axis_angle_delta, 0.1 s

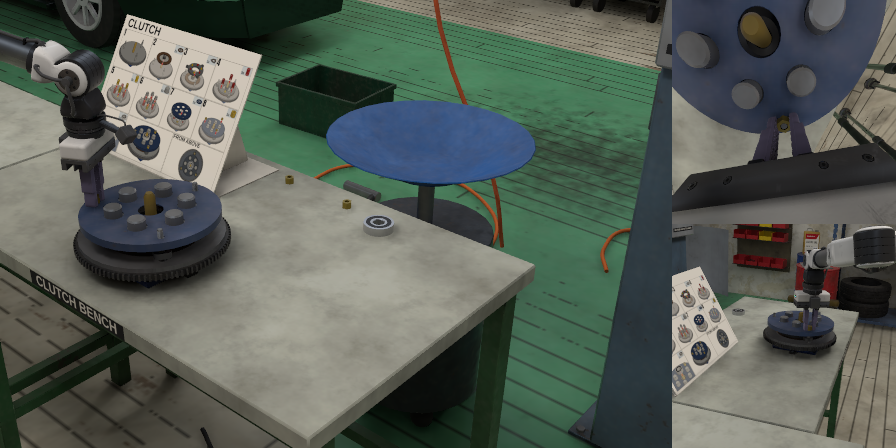R 530 121 107, 0 0 -100, -73 -68 0, 16. Base. Camera 63 -1258 820, 51 71 -48, 82 -57 1

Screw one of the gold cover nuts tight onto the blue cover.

rotation: 0.00 0.00 -1.00 27.6; gripper: 0.9
base: 0.0 0.0 0.0
